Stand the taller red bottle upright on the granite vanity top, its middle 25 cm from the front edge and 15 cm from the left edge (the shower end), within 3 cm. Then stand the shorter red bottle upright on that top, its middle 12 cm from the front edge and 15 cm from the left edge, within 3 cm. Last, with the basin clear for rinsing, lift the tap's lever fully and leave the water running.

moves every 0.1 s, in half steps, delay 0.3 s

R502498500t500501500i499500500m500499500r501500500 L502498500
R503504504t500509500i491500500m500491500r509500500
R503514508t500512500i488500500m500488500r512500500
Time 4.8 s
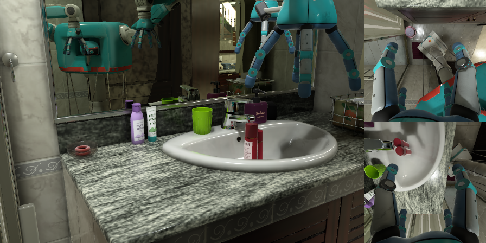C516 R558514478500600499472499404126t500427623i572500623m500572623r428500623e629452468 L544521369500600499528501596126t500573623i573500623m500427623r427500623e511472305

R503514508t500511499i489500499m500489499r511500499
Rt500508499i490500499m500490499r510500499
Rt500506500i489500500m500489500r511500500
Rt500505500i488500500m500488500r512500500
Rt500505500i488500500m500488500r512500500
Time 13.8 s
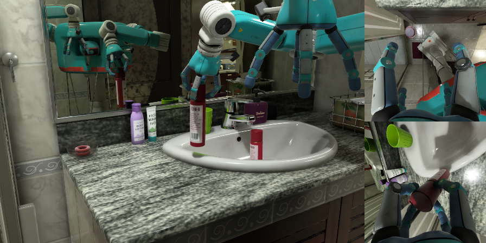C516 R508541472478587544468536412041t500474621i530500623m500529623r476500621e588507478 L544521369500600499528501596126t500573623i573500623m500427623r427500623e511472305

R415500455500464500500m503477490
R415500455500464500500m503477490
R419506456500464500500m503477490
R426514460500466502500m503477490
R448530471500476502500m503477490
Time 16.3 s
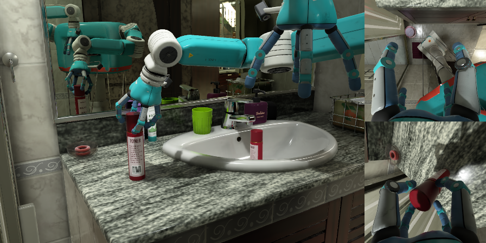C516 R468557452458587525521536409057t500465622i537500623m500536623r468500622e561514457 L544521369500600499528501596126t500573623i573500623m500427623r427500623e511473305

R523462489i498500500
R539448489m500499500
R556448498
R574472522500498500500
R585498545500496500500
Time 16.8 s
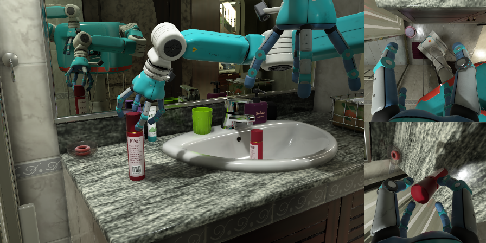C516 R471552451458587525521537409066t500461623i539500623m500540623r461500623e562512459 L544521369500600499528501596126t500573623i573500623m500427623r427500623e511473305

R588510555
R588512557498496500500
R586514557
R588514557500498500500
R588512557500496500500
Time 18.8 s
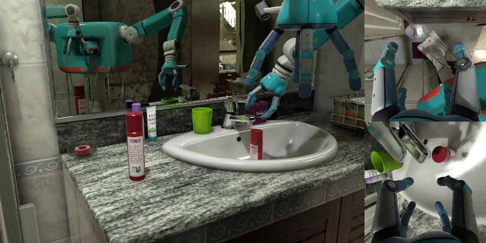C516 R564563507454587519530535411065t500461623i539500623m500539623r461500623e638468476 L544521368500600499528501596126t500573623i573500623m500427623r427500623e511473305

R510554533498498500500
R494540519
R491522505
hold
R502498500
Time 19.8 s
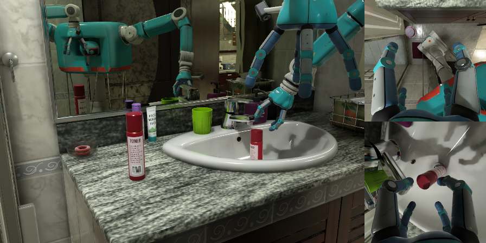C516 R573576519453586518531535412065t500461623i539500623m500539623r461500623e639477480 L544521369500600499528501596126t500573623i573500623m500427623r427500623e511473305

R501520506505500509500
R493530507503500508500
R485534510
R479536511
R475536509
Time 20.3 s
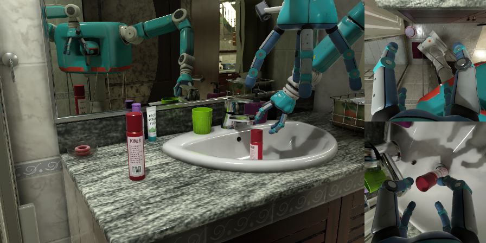C516 R573579520447583521529540413065t500461623i539500623m500539623r461500623e639479480 L544521369500600499528501596126t500573623i573500623m500427623r427500623e511473305

R479532507
R483524506
R490514503
R498504500
hold
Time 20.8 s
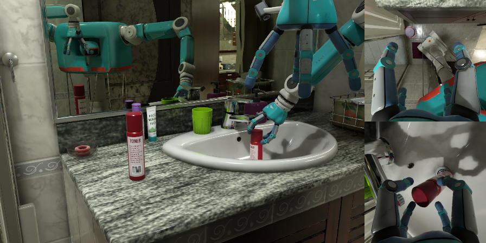C516 R567589523447582520529540413065t500461623i539500623m500539623r461500623e635490483 L544521369500600499528501596126t500573623i573500623m500427623r427500623e511473305

hold
Rt500506500i494500500m500494500r506500500
R500498500t500512500i488500500m500488500r512500500
Rt500512500i488500500m500488500r512500500
Rt500504499i495500499m500494499r506500499
Rt500506497i489500496m500488496r511500496
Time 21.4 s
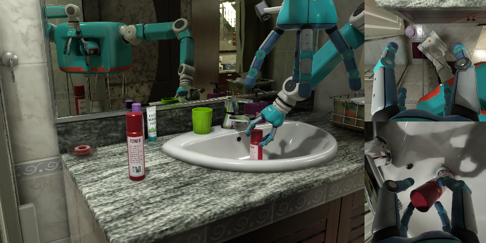C516 R566591523447582520529540413059t500464623i537500623m500537623r464500623e634492483 L544521369500600499528501596126t500573623i573500623m500427623r427500623e511473305

Rt500512494i480500492m500479491r518500492
R504494497t500514494i476500490m500476490r520500491
R515486492
R526478484m500477490
R533472477t500511496
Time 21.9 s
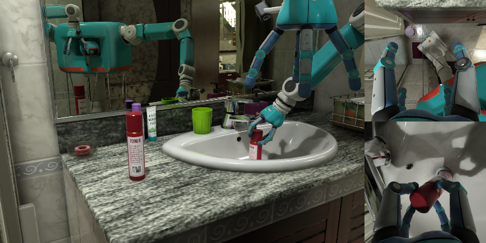C516 R566591523447582520529540413043t500474621i530500623m500530623r474500622e634493483 L544521369500600499528501596126t500573623i573500623m500427623r427500623e511473305

R529464476
R518448471m501477490r517500493
R508430467
R503416463
R501412462
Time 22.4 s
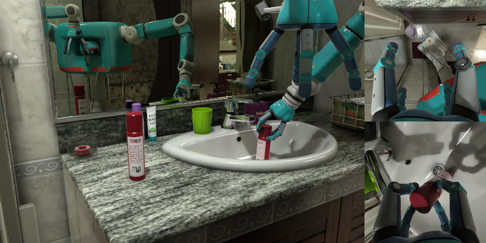C516 R573584518447582521528540413042t500474621i529500622m500530623r474500621e639485481 L544521369500600499528501596126t500573623i573500623m500427623r427500623e511473305

R501414464
R500424468
R499444476i477501490m501476490r517501493
R500464486i477501490m501476490r517501493
R501482494i477501490m502476490r517501493
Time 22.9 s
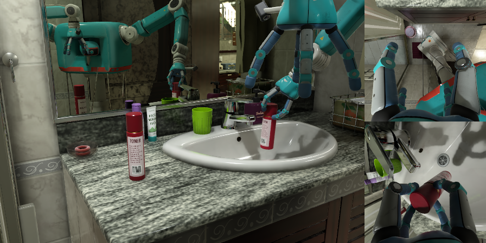C516 R573563509447582521528540413042t500474621i529500622m500530623r474500621e640463474 L544521369500600499528501596126t500573623i573500623m500427623r427500623e511473305

Ri477501490m502476490r517501493
Ri477501490m502476490r517501493
Ri477501490m502476490r517501493
Ri477501490m502476490r517501493
Ri477501490m502476490r517501494
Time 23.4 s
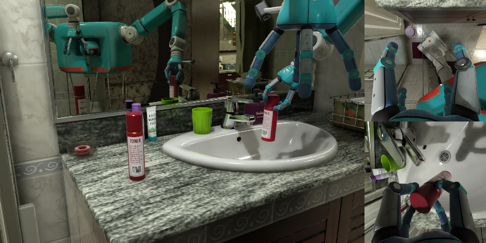C516 R573556506447582521528540413042t500474621i529500622m500530623r474500621e641456469 L544521369500600499528501596126t500573623i573500623m500427623r427500623e511473305

Ri477501489m502476489r517501493
Ri477501489m502476489r517501493e508506501
Ri477501489m502476489r517502493
Ri477502490m502476490r517502493
Rt500510496i477502489m503476489r517502493e510506501
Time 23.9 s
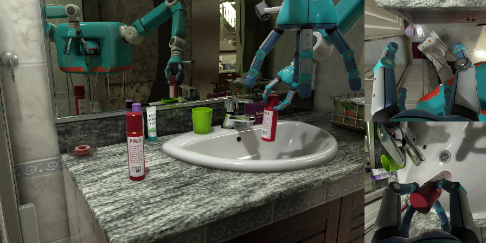C516 R573557506447582521528540413042t500474621i529500622m500530623r474500621e641456469 L544521369500600499528501596126t500573623i573500623m500427623r427500623e511473305

R502496500i477502489m503476489r517502493
R502496500i477502489m503476489r517502493e510508503
Ri477502489m503476489r517502493e512510502
Ri477502489m503476489r517502493e514510502
R504496499i477502489m503476489r517502493e516512502
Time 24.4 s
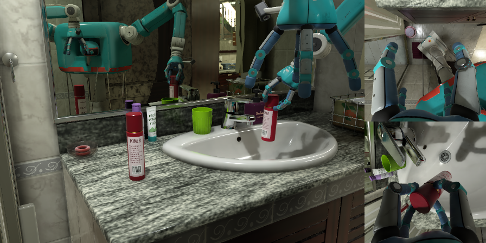C516 R573556506447582520528540413042t500474621i529500622m500530623r474500621e643458470 L544521369500600499528501596126t500573623i573500623m500427623r427500623e511473305

R504496499i477502489m503476489r517502493e516514502
Ri477502489m503476489r517502493e516516502
Ri477502489m503476489r517502493e518516500
R502496500500502502500i477502489m503476489r517502493e518518500
Ri476502489m503476489r517502493e518518500
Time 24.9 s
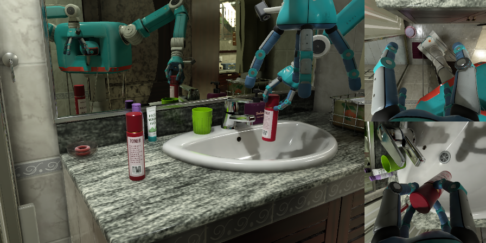C516 R573556506447582520529540413042t500474621i529500622m500530623r474500621e647461470 L544521369500600499528501596126t500573623i573500623m500427623r427500623e511472305

Ri476502489m503476489r517502493e518520502
R504498497i476502489m504476489r516502493e518518500
Ri476502489m504476489r516502494e518522500
Ri476502489m504476489r516502494e518524500
Ri476502489m504476489r516502494e514524500
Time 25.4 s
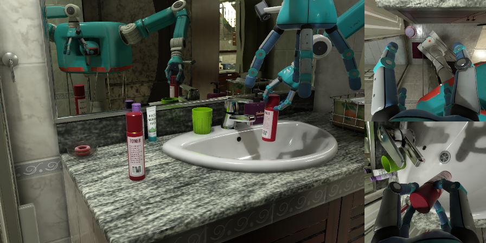C516 R573556506446582521528541413042t500474621i529500622m500530623r474500621e652466470 L544521369500600499528501596126t500573623i573500623m500427623r427500623e511472305

Rt500510497i476502489m504476489r516503494
Ri476502489m504476489r516503494
Ri476502489m504476489r516503494
Ri476502489m504475489r516503494
Ri476503489m504475489r516503494
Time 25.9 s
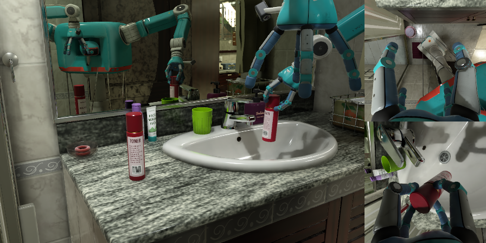C516 R573556506446582521528541413042t500474622i529500622m500530623r474500622e656471470 L544521369500600499528501596126t500573623i573500623m500427623r427500623e511473305

R497496494500498500500i476503489m504475489r516503494
R483490482500496500500i476503489m504475489r516503494
R467484466500492500500i476503488m504475488r516503494
R447476451500486500500i475503488m504475488r516503494
R435474438500482498500i475503488m504475488r516503494
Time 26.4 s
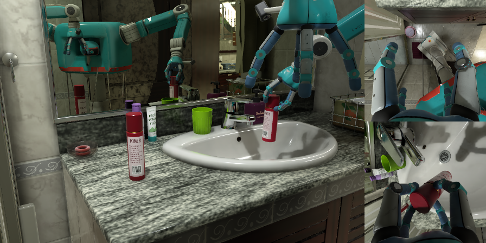C516 R572556505446582520529541413042t500474622i529500622m500530623r474500622e656471470 L544521369500600499528501596126t500573623i573500623m500427623r427500623e511473305

R428474431500482498500i475503488m504475488r516503494
R424476430500482500500i476503488m504475488r516503494
R424478428500480500500i476503488m504475488r516503494
R423482426500480500500i475503488m504475488r516503494
R423486426498480500500t501509496i475503488m504475488r516503494
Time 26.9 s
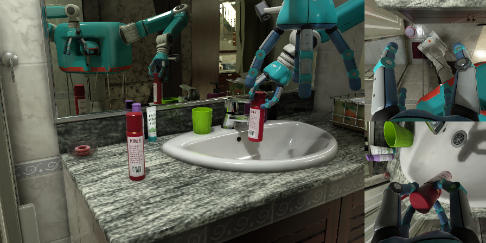C516 R556551490445582513542540418042t500474622i529500622m500530623r474500622e650471473 L544521369500600499528501596126t500573623i573500623m500427623r427500623e511472305

R424490428498480500500i476503488m504475488r515503494
R424494428500480500500i476503488m504475488r515503494
R423498426500480500500i476503488m504475488r515503494e407504511
R423500426500480498500i476503489m504475488r515503495
R424498428500482500500i475503489m505475488r515503495
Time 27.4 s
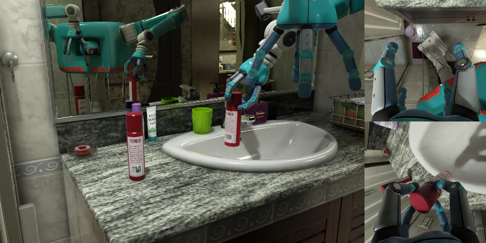C516 R534548470444583501557540428042t500474622i529500622m500530622r474500622e633474480 L544521369500600499528501596126t500573623i573500623m500427623r427500623e511472305

R425500425500482500500i475503489m505475488r515503495
R426500427500480500500i475503488m505475488r515503494
R424500428500480500500i475503488m505475488r515503494
R423500426500480500500t501509497i476503489m505475488r515503494
R423498426500480500500i475503488m505475488r515503494e409508466
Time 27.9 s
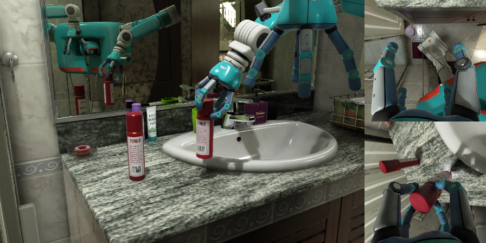C516 R513549449445583491569539439042t500474622i529500622m500530622r474500622e606476481 L544521369500600499528501596126t500573623i573500623m500427623r427500623e511473305

R428502429500482500500i475503488m505474488r515503494e412506459
R433508434500482500500i475503489m505475488r515503495
R446522447500486500500i476503489m505475488r515504495
R472544471500492500500i476503489m505475488r515504495
R493552491i475503488m505474487r515504494
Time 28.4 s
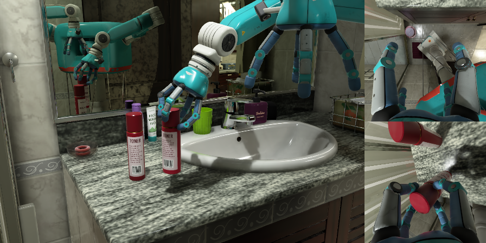C516 R492551429449584481580538454042t500474622i529500622m500530622r474500622e581479473 L544521369500600499528501596126t500573623i573500623m500427623r427500623e511473305

R502542500i475503488m505474487r515504494
R502530500i476503488m505475488r515504494
R502522498i476503489m505475488r514504494
R502514500i476503488m505475488r514504494
R504506501t501508497i477503490m505476489r515504494
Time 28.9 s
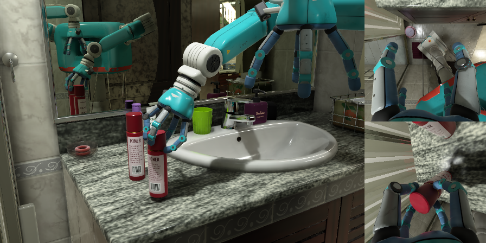C516 R485563424450584478582538458042t500474622i529500622m500530622r474500622e570487468 L544521369500600499528501596126t500573623i573500623m500427623r427500623e511473305

Rt501508497i477503490m505476489r515504495
Rt501508497i477504490m505476489r515504495
Rt501508497i477504490m505476489r515504495
Rt500505499i486502495m503485495r509502497
R502502502t500501500i497500500m501497500r502500500
R502500502t500499500i501500500m500501500r499500500
R502498502t500498500i503500500m500502500r498500500
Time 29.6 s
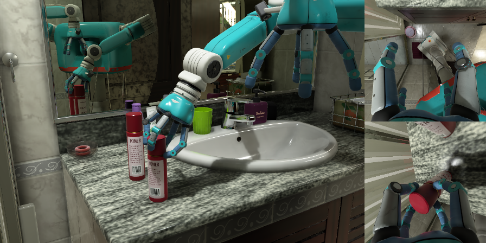C516 R485565423450584478582538458043t500474622i529500622m500530622r473500622e570488468 L544521368500600499528501596126t500573623i573500623m500427623r427500623e511473305

Rt500496500i503500500m500503500r497500500
Rt500493500i506500500m500506500r493500500
Rt500488500i510500500m500511500r488500500
Rt500490501i508500501m500508501
hold
R508488501t500497501r497500501
R517474506
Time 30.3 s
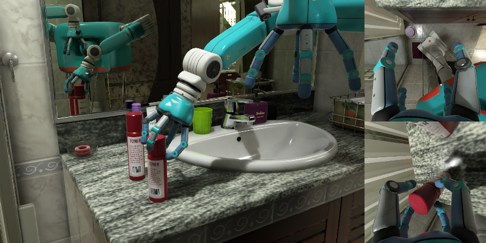C516 R485565423450584478582538458058t500465622i536500622m500537623r465500623e570489468 L544521369500600499528501596126t500573623i573500623m500427623r427500623e511473305

R530458512t500499500i501500500
R543446518502502500500
R555450535506508499500e554458527
R566468554510514501500e565464530
R572488567514520502500e571478531
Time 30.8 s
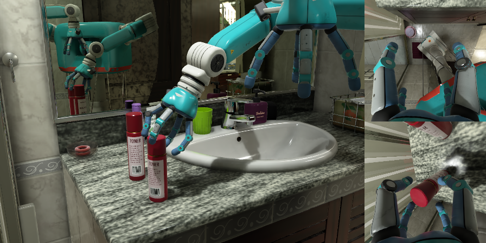C516 R489560425450584478582538458070t500459623i541500623m500542624r459500623e574485470 L544521369500600499528501596126t500573623i573500623m500427623r427500623e511473305

R574498573514522502500e572490529
R572500573516524502500e572492525
R573500575516524502500e569496519
R572498573516524502500e569494515
R572498573516524502500
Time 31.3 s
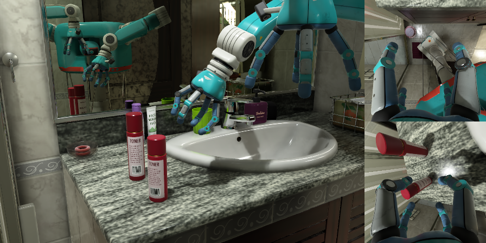C516 R506553440447584494575544451070t500458623i542500623m500542624r459500624e591478478 L544521369500600499528501596126t500573623i573500623m500427623r427500623e511473305

R572500573518524502500
R573500575518526500500
R572500573516524500500
R572500571516524502500
R572500573518524502500
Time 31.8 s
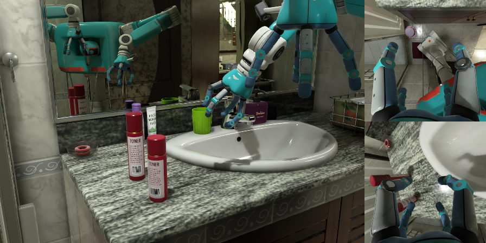C516 R526554462447582520561554443070t500458623i542500623m500542624r459500624e611476482 L544521369500600499528501596126t500573623i573500623m500427623r427500623e511473305

R573498575518524502500
R572500573516524502500
R570500573516524502500
R567500576516522502500
R561502581514520502500
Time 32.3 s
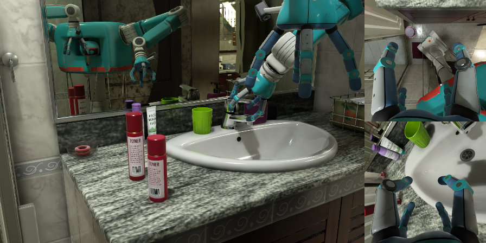C516 R545554483453576545547565440070t500458623i542500623m500542624r459500624e629476481 L544521369500600499528501596126t500573623i573500623m500427623r427500623e511473305

R550508584510516501500
R534512586508510501500
R520512574504506501500
R509508553
R504502530
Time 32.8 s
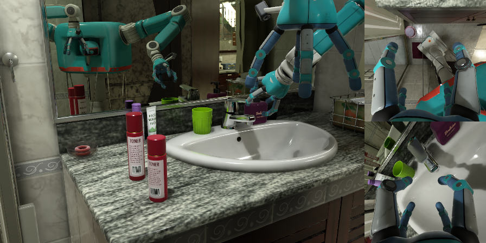C516 R562556505462568563534573441070t500458623i542500623m500542624r459500624e640474478 L544521369500600499528501596126t500573623i573500623m500427623r427500623e511473305

R501500510
hold
hold
hold
R492498513
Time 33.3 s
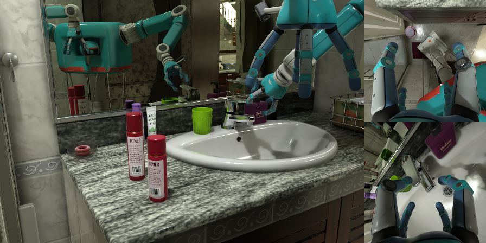C516 R565558518464567565532574441070t500458623i542500623m500542624r459500624e639474479 L544521369500600499528501596126t500573623i573500623m500427623r427500623e511473305

R480498529
R473498540
R472496544
R474494544
R477488541
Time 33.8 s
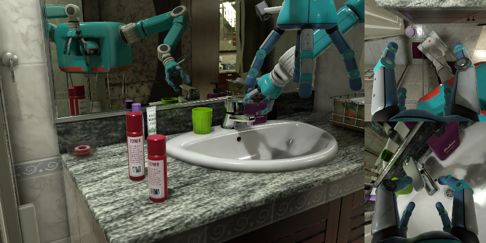C516 R562558522464567565532574441070t500458623i542500623m500542624r459500624e637475479 L544521369500600499528501596126t500573623i573500623m500427623r427500623e511473305

R485474526
R494462513
R499454506
R499454506
R497454508m500498499
